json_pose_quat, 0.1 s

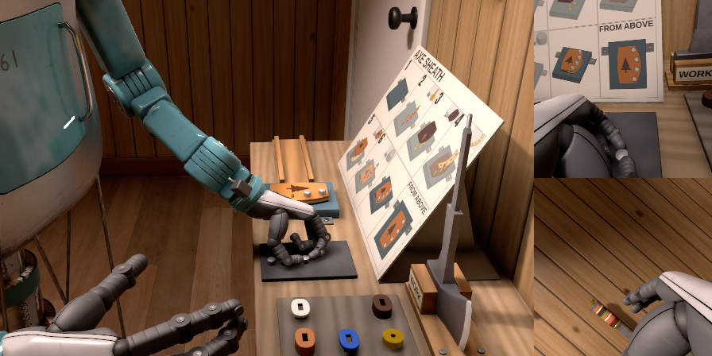R 415 -239 253, 45 89 9, 89 -45 5, 96, tips 15 -12 123, 21 106 124, 4 106 125. L 452 166 4, 38 -39 -84, -71 -70 0, 3, tips 18 -34 106, 18 -58 107, 7 -44 70. Base. Camera 584 -595 552, -22 86 -45, 97 25 -1
{"right": {"position": [0.415, -0.239, 0.253], "rotation": [0.373, -0.567, -0.368, -0.636], "gripper": 0.096, "thumb": [0.015, -0.012, 0.123], "index": [0.021, 0.106, 0.124], "middle": [0.004, 0.106, 0.125]}, "left": {"position": [0.452, 0.166, 0.004], "rotation": [0.111, 0.884, -0.371, 0.261], "gripper": 0.003, "thumb": [0.018, -0.034, 0.106], "index": [0.018, -0.058, 0.107], "middle": [0.007, -0.044, 0.070]}, "base": [0.000, 0.000, 0.000]}

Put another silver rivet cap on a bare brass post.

{"right": {"position": [0.416, -0.239, 0.253]}, "left": {"position": [0.452, 0.167, 0.012], "rotation": [0.112, 0.884, -0.371, 0.260], "gripper": 0.001, "thumb": [0.018, -0.034, 0.105], "index": [0.018, -0.056, 0.107], "middle": [0.007, -0.044, 0.069]}}
